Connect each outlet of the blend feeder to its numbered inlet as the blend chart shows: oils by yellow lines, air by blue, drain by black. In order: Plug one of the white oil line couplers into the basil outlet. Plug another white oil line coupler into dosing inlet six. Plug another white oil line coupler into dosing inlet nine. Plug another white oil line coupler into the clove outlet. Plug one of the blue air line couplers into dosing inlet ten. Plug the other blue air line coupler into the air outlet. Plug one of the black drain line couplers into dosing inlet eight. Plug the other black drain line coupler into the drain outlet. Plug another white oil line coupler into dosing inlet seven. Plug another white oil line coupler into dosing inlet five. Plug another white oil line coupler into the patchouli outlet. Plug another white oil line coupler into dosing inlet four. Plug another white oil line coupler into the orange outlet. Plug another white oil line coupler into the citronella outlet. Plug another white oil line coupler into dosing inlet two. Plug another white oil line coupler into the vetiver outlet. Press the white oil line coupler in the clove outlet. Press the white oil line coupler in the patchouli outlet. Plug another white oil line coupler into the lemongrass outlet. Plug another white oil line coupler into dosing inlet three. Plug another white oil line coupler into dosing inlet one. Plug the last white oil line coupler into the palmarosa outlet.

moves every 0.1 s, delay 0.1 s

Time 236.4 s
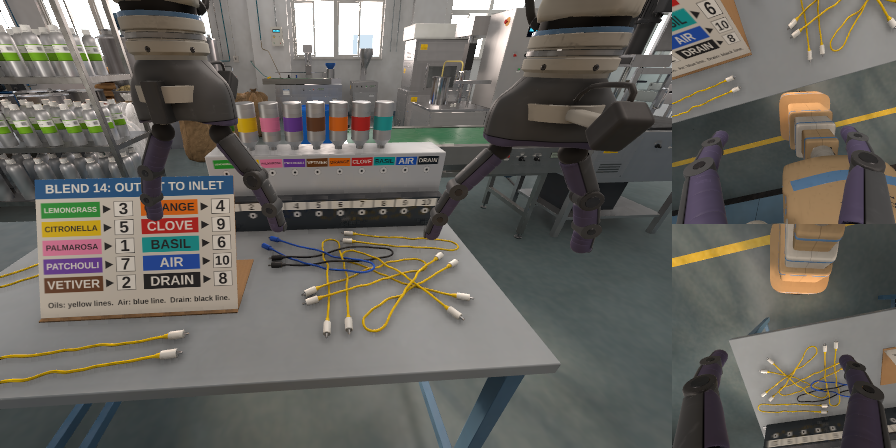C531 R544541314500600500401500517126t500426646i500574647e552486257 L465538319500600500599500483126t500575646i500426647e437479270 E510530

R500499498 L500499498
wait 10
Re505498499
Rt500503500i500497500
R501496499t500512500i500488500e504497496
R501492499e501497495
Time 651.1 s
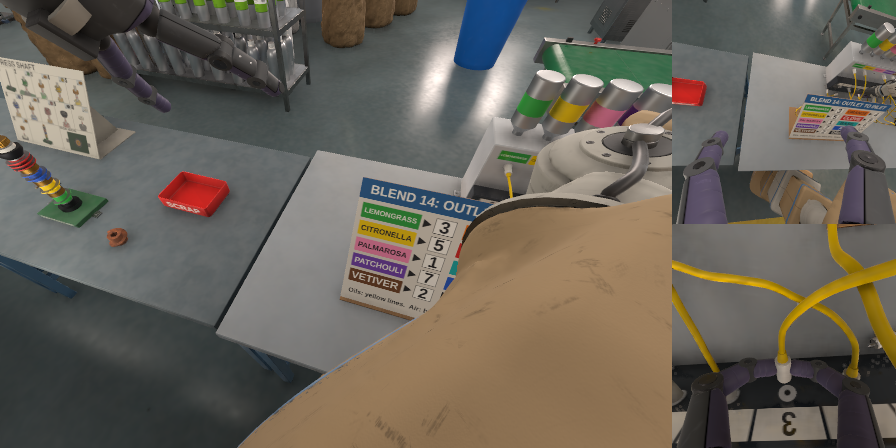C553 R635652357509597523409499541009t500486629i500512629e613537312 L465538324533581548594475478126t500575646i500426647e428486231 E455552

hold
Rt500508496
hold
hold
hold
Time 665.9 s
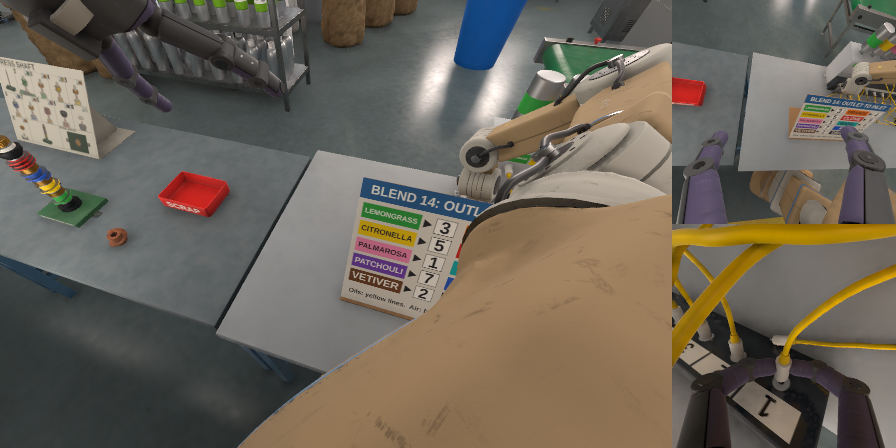C553 R603651370551583522414548519010t500485629i500512630e593547338 L465538323533581548594475478126t500575646i500426647e428486231 E455552

R502498506t500509495i500486492
R503498507t500511493i500483489
R503498509t500513492i500480487
R503498510t500515491i500478485
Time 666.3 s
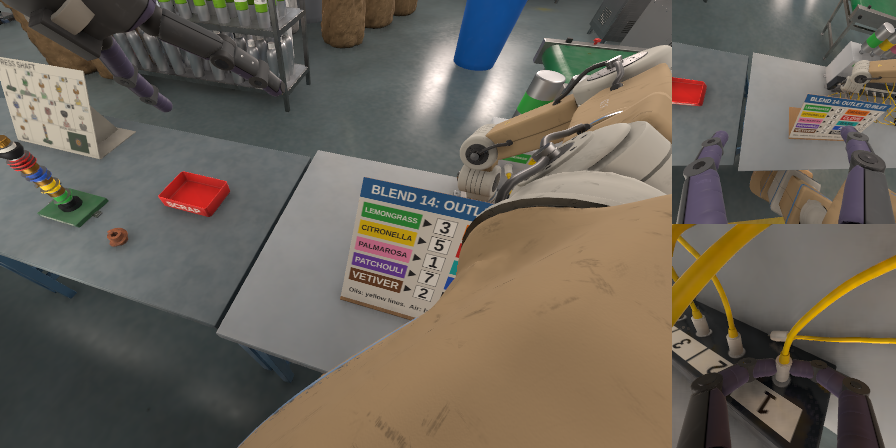C553 R604651373551583522414548518009t500486629i500512629e593547339 L465538324533581548594475478126t500575646i500426647e429487231 E455552

R503498510t500516490i500476483
R502498508t500518489i500474481
R502497506
R501497503t500517489
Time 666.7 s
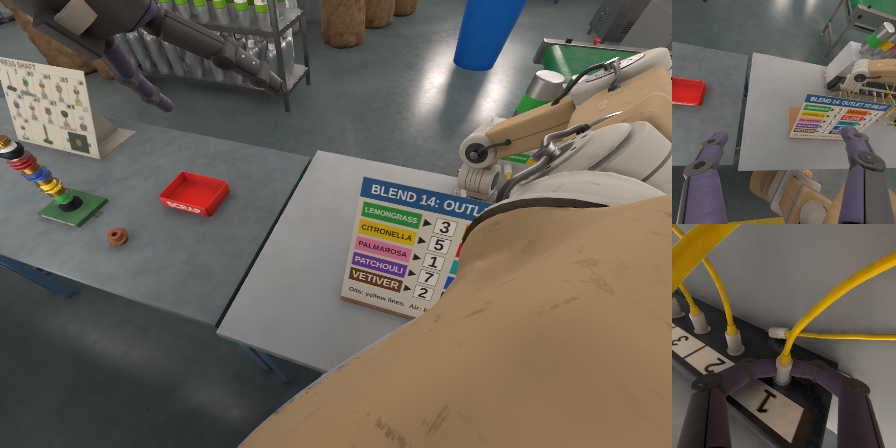C553 R604651374551583521414548518009t500486628i500512629e593548340 L465538324533581548594475478126t500575646i500426647e429487232 E455552

R500497501
hold
R500497502501500500500
hold
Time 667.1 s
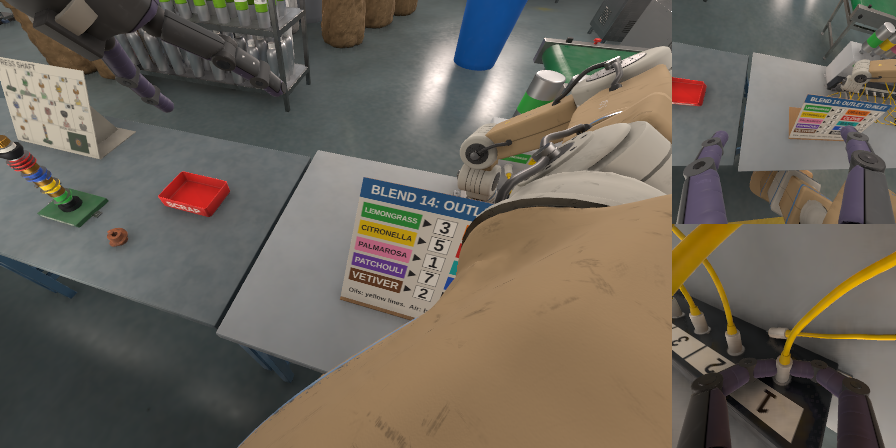C553 R604651373551583522414548518009t500486628i500512629e593548339 L465539324533582548594475478126t500575646i500426647e429487232 E455552

R500497502
R500498499500500500500
hold
R500498499
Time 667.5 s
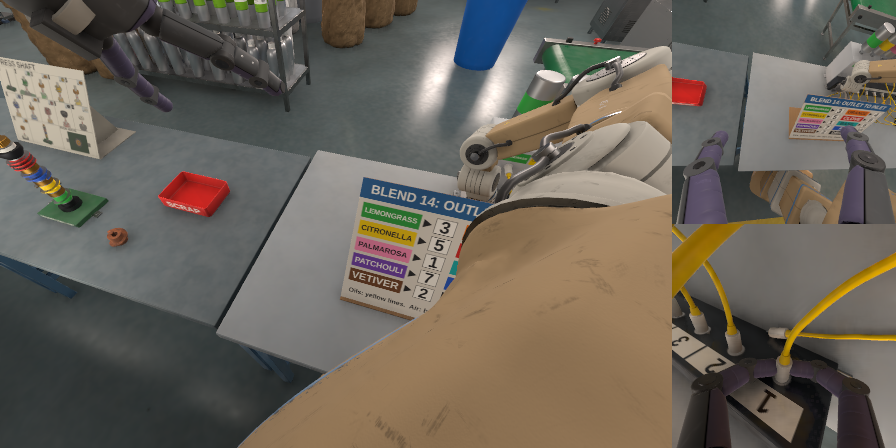C553 R604651373551583522414548518009t500486628i500512629e593548339 L465538324533581548594475478126t500575646i500426647e428487231 E455552

hold
R500498498
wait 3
Rt500514491i500478485
Rt500506497i500490496
Rt500499500i500500501
Rt500497500i500502500
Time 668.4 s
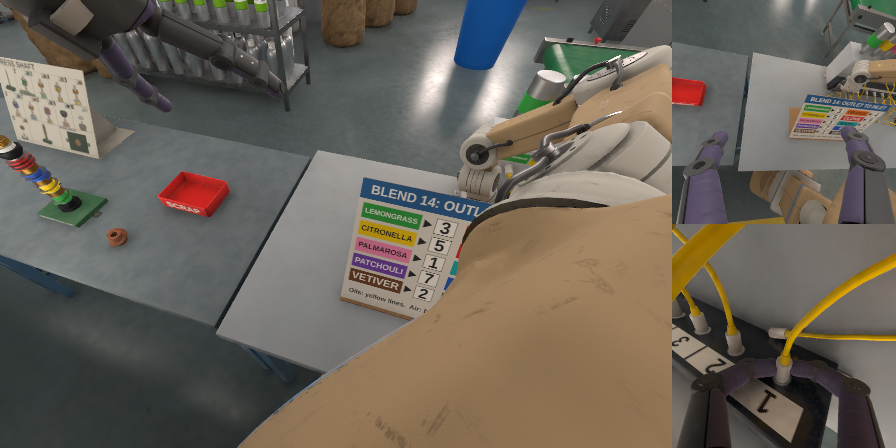C553 R604651373551583522414548518010t500486629i500512629e593547338 L465538323533581548594475478126t500575646i500426647e428486231 E455552

Rt500495500i500504500
Rt500493501i500507500
Ri500508500
Rt500498501i500505501
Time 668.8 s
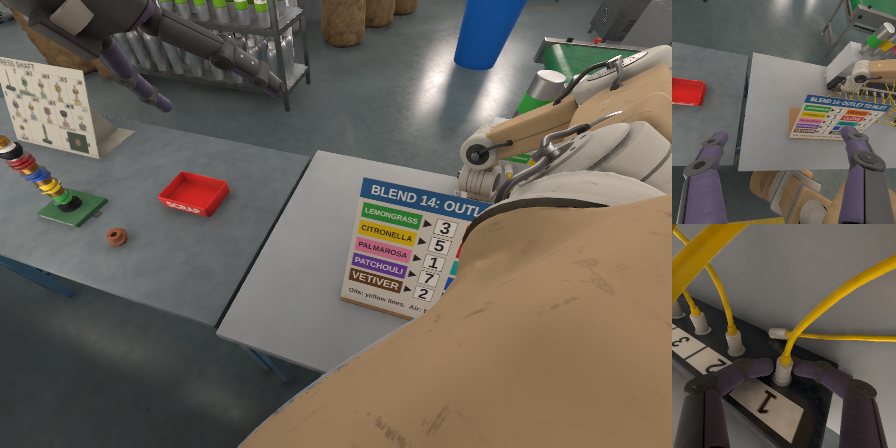C553 R604651373551583522414548518021t500479629i500518630e593547338 L465538323533582548594475478126t500575646i500426647e428486231 E455552

hold
hold
R498497499
R489489497502504502500
R478481494503509503500
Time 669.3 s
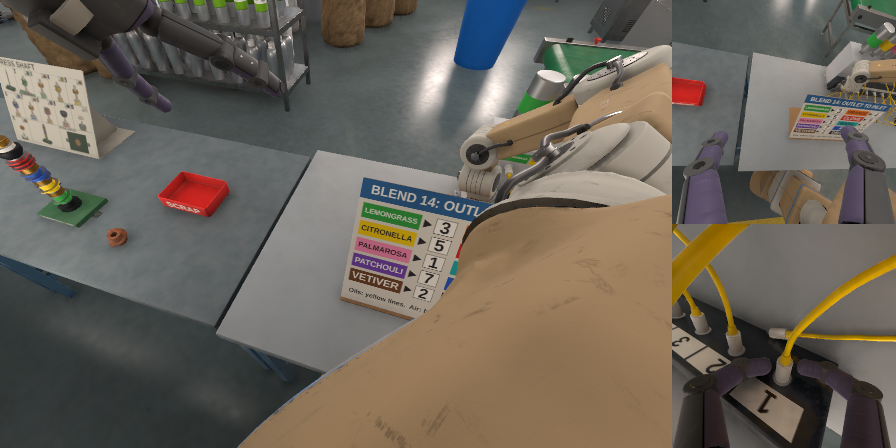C553 R604651373551583522414548518026t500479630i500521631e593547338 L465538323533581548594475478126t500575646i500426647e428486231 E455552

R471483496504516505500
R469490500505521507500
R472496502505523508500
R476498501506523508500
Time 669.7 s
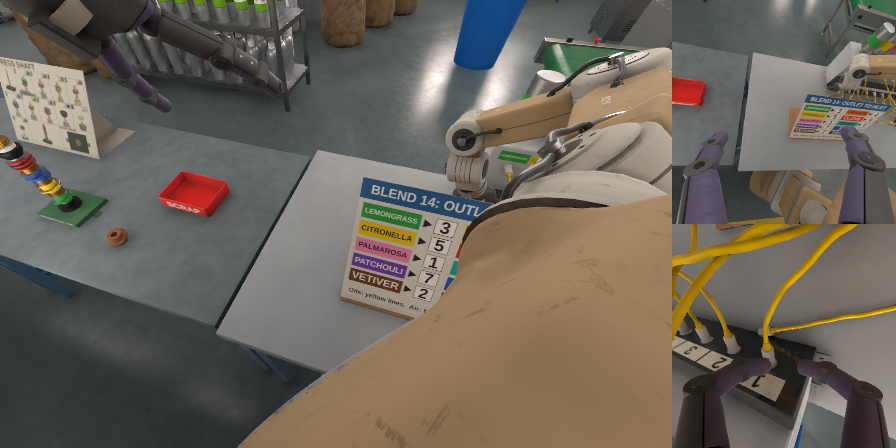C553 R593646372549586517417540538026t500479630i500521631e591548340 L465538323533581548594475478126t500575646i500426647e428486231 E455552

R481501499506524509500
R487503497506523509500
R489504496506524509500
R491505496506523508500
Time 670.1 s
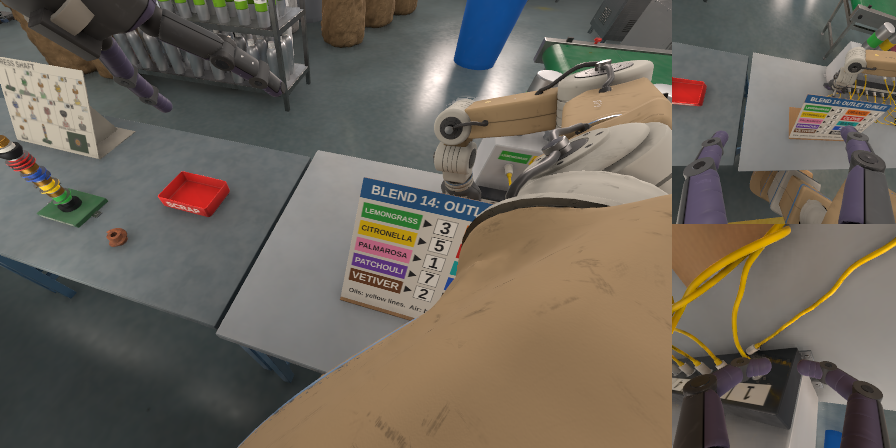C553 R585647372542590509431526567026t500479630i500521631e589551341 L465538323533582548594475478126t500575646i500426647e428486230 E455552

R492505496506523508500
R493505496506523509500
R493505496506524509500
R492505496506523509500
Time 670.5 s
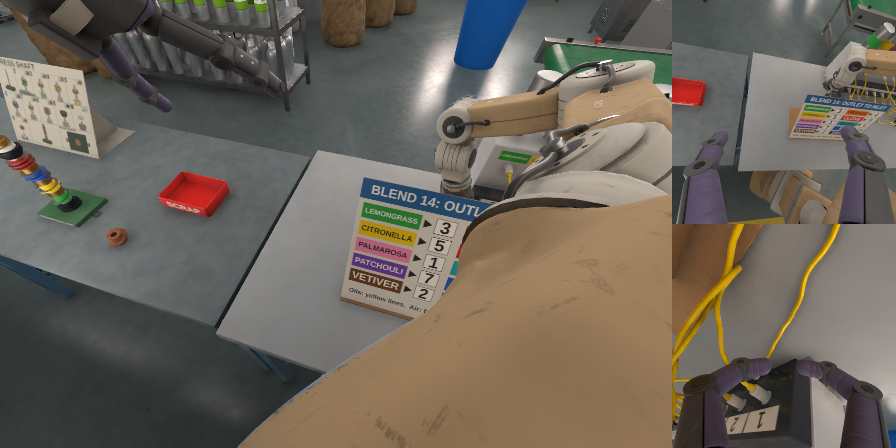C553 R581650371533594504456512589026t500479630i500521631e590551341 L465538323533581548594475478126t500575646i500426647e428486230 E455552

R492505496506523509500
R492504496505521508500
R495502496503514506500
hold
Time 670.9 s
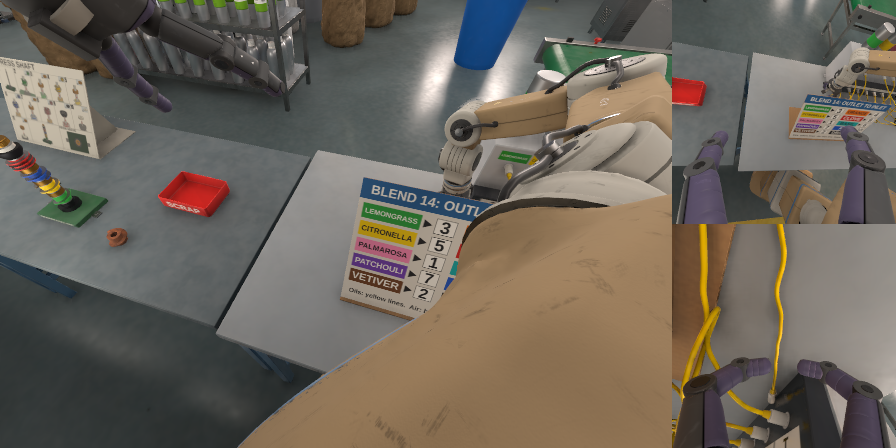C553 R578652370523597502486501599026t500479630i500521631e591549340 L465538323533581548594475478126t500575646i500426647e428486231 E455552

hold
hold
R500514496500501499500t500503500i500499500
R500528494t500505499i500495498
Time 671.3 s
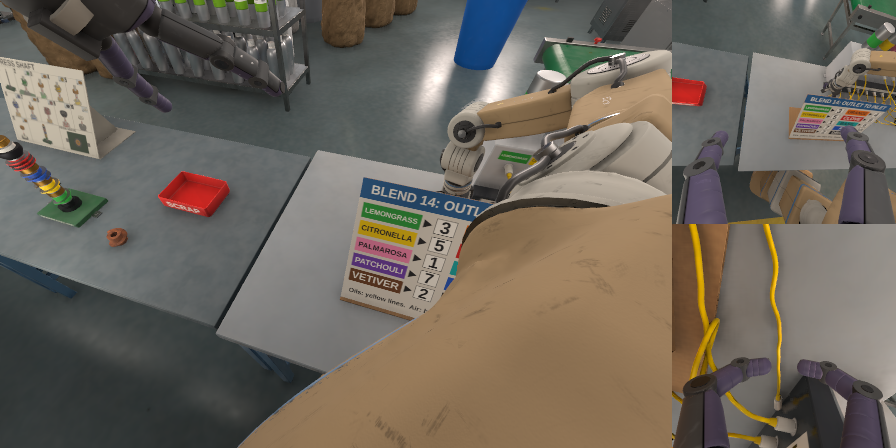C553 R577653369520598502491500600026t500479630i500521631e592548340 L465538323533581548594475478126t500575646i500426647e428486231 E455552

R500528494t500502500i500499500
R500517497t500502499i500496498
R500508498t500503499i500495498
R500503498t500504498i500494497
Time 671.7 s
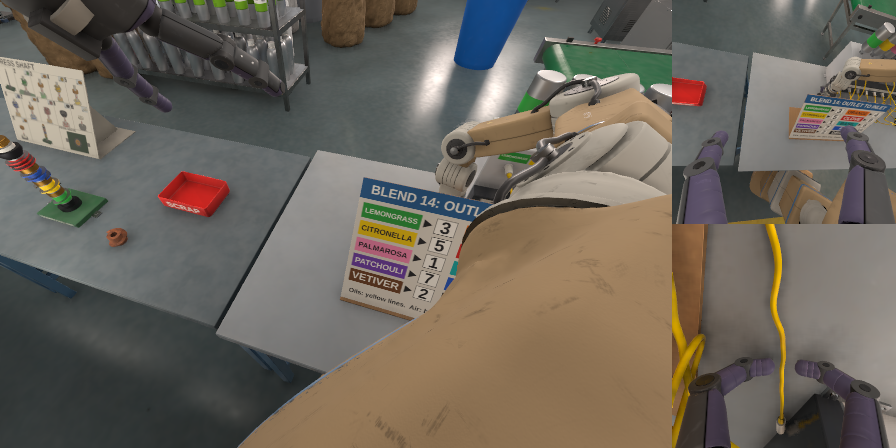C553 R577663368521598501492500600020t500482630i500519630e589556340 L465538323533582548594475478126t500575646i500426647e428486230 E455552

R500500498t500499501i500500501
hold
Rt500502502i500498503
hold
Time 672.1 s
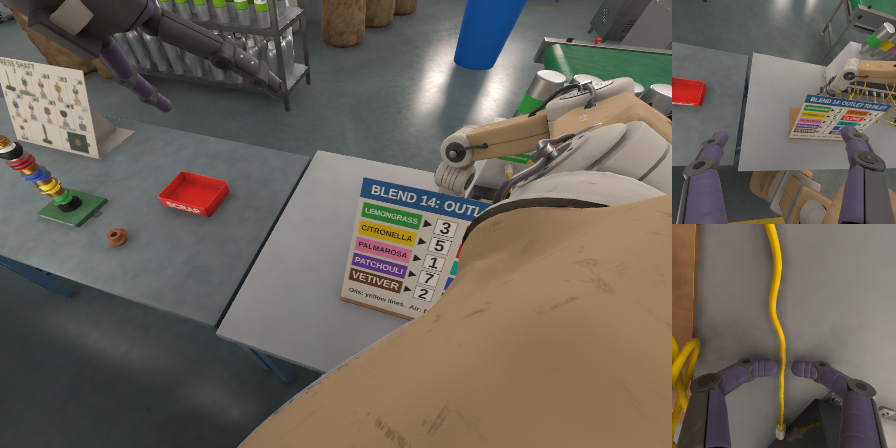C553 R577664368521598502492500600015t500484629i500516629e589557340 L465538323533581548594475478126t500575646i500426647e428486231 E455552

Ri500496501
Rt500504501i500496501
Ri500495500
Rt500503500
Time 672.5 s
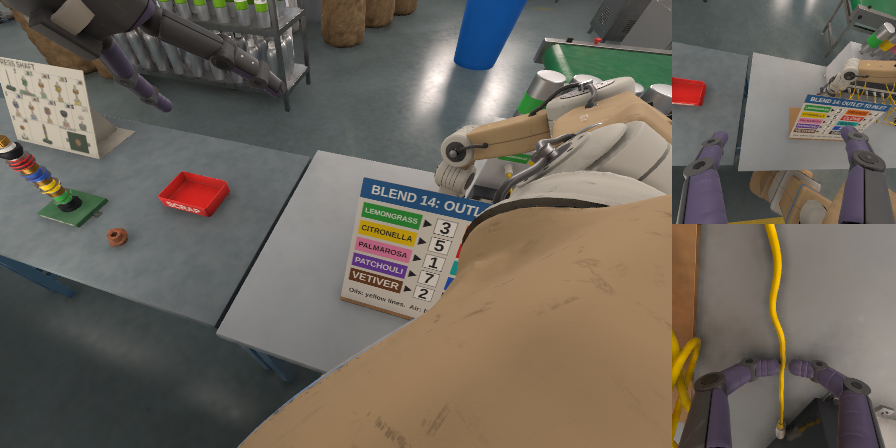C553 R577664368521598502492500600007t500488630i500512630e589556340 L465538323533581548594475478126t500575646i500426647e428486231 E455552

Rt500503500i500495500
Ri500495500
Rt500503500
Rt500501500i500495500
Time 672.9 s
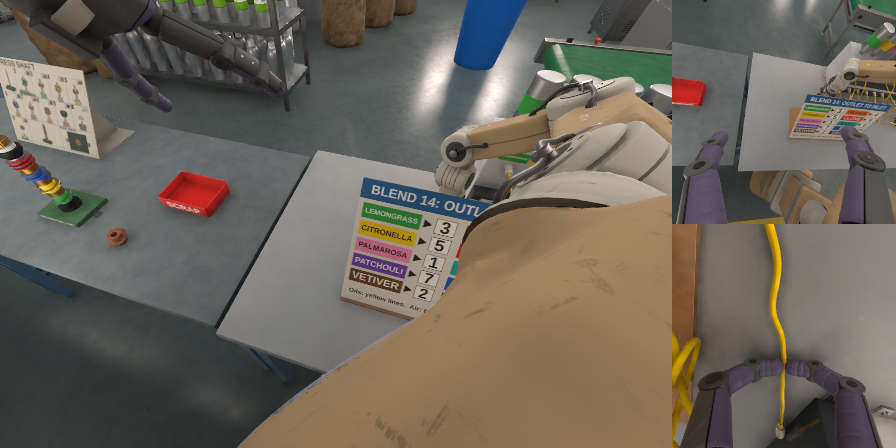C553 R577664368521598502492500600001t500491630i500508631e589556340 L465538324533581548594475478126t500575646i500426647e428486231 E455552

Rt500501499i500497498
Rt500503498i500494497
Rt500505497i500492495
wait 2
R486500499500501500500
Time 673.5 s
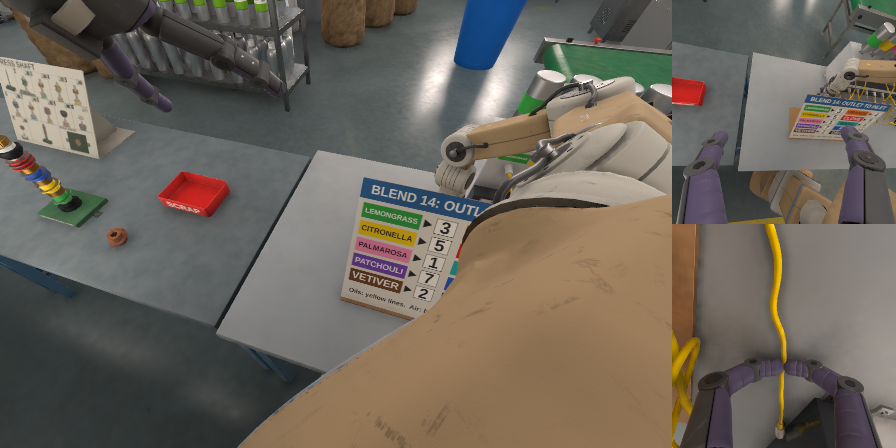C553 R577664368521598502492500600000t500491630i500507630e589556340 L465538323533582548594475478126t500575646i500426647e428486231 E455552

R473500500
R466499502500502501500
R465499502
R466499501500502500500
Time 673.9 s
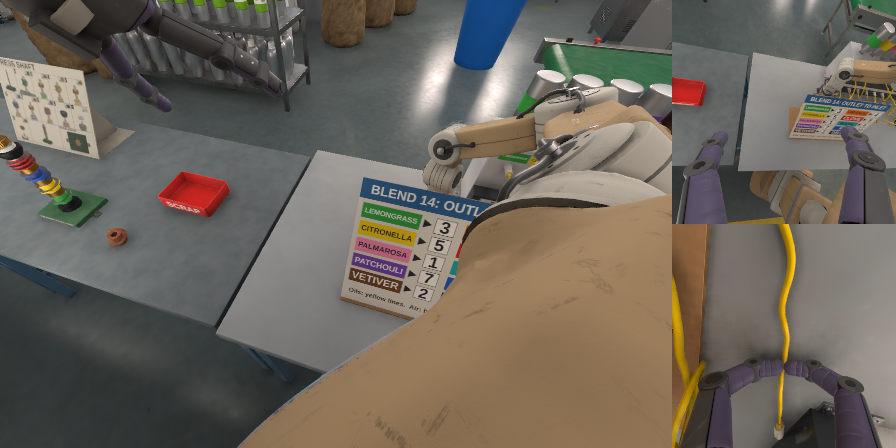C553 R569664369521598501494500600000t500491629i500507630e585560341 L465538324533582548594475478126t500575646i500426647e428486231 E455552

R465499501
R465500502500501500500
R466500501500501500500
R466499501500502500500
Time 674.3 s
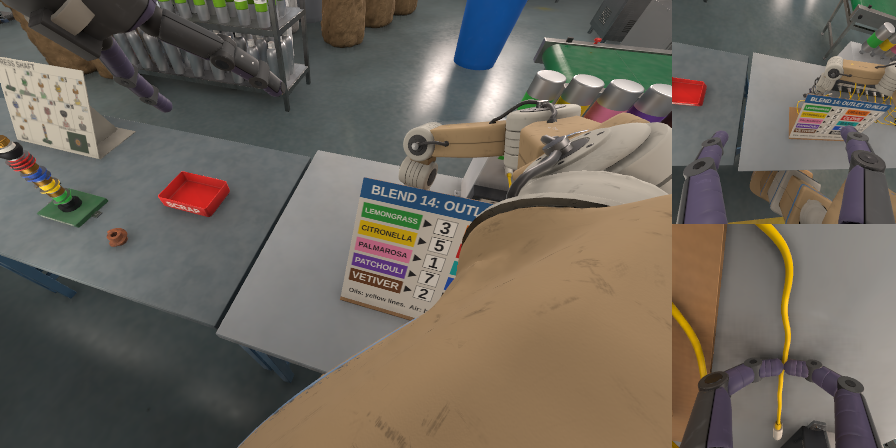C553 R555664370520598501496500600000t500491629i500507630e577567344 L465538323533582548594475478126t500575646i500426647e428486231 E455552

R469499501
R480499500
R491499499
hold
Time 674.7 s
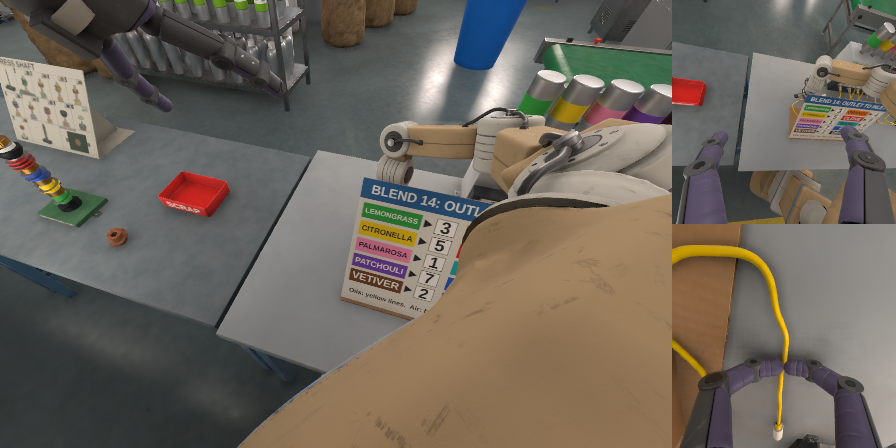C553 R543664371520598500498500600000t500491629i500507630e568571345 L465538323533582548594475478126t500575646i500426647e429486231 E455552

hold
hold
Rt500504498i500493496
Rt500500499i500498498
Rt500493500i500507499
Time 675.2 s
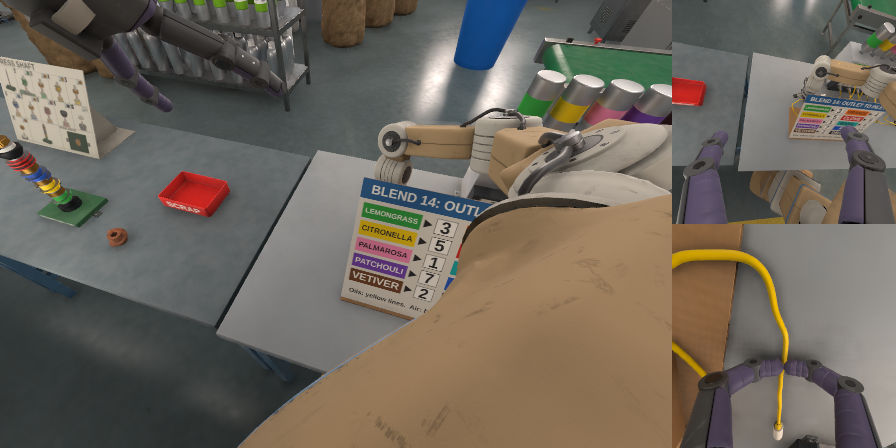C553 R543664371521598500498500600000t500491629i500507630e567571345 L465538323533582548594475478126t500575646i500426647e429486231 E455552

Rt500488501i500513500
R500499498t500488502i500514501
Rt500490502i500512501
Rt500492502i500508501
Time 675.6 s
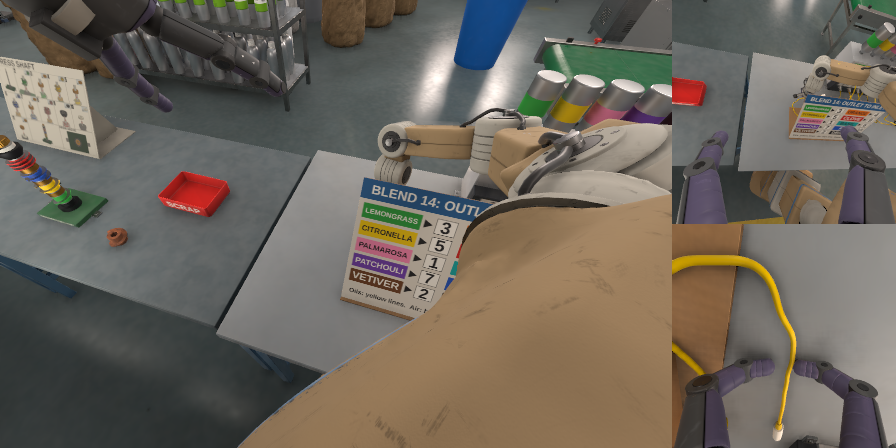C553 R543664371520598500498500600021t500481629i500519630e567571345 L465538323533582548594475478126t500575646i500426647e429486231 E455552

Rt500493502
R502497498i500504501e499496502
R511486499e509485504
R523475499501501499500t500501500i500501500e518475505
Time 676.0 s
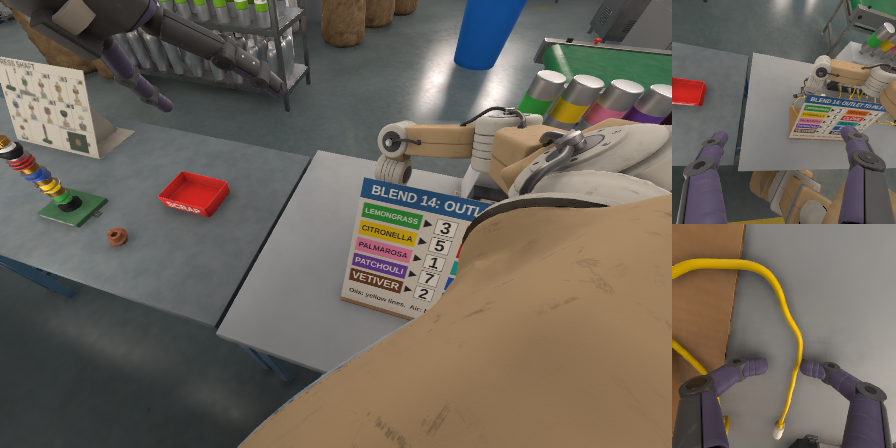C553 R543664371520598500498500600034t500474631i500525631e567570346 L465539323533581548594475478126t500575646i500426647e429486231 E455552

R535475498t500508497i500493497e526472501
R543481498500501499500t500513495i500485494
R547489498499501499500t500502499i500497499
R547493498t500504498i500492497
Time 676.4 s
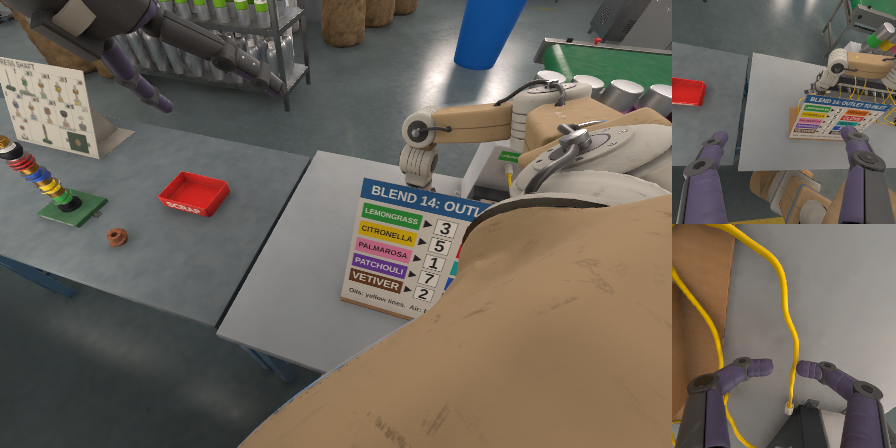C553 R558655371522598501499499600017t500483627i500517627e578559346 L466539323533581548594475478126t500575646i500426647e428486231 E455552

R548495499t500495503i500505504
R544497499i500504503
R528498499i500505503
R510498498
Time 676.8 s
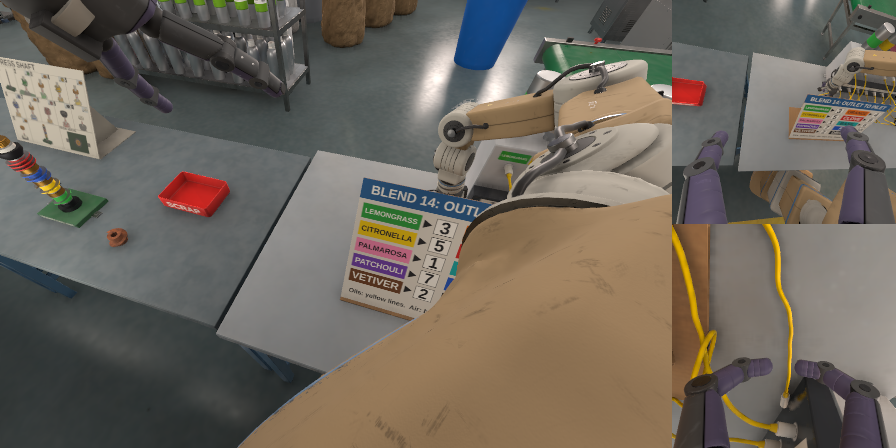C553 R577655371522597500500500600023t500479630i500520630e588551342 L465539323533581548594475478126t500575646i500426647e428486231 E455552

hold
hold
R509511503500497500500t500502500i500499500
R516522506500495501500t500504499i500497499
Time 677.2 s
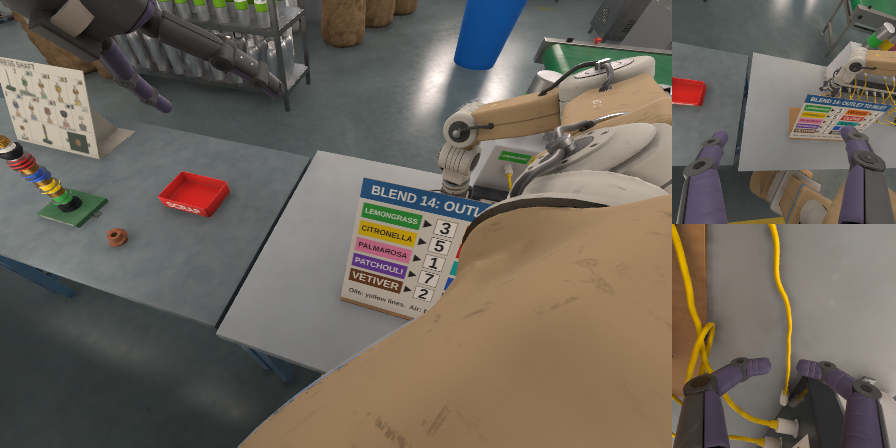C553 R578655371522598500499500600025t500478630i500521631e589550341 L465539323533581548594475478126t500575646i500426647e428486231 E455552

R513522504500496501500t500504500i500496500
R506515501t500502499i500498499
R500508499t500501500i500498500
R499503498t500500499i500498499
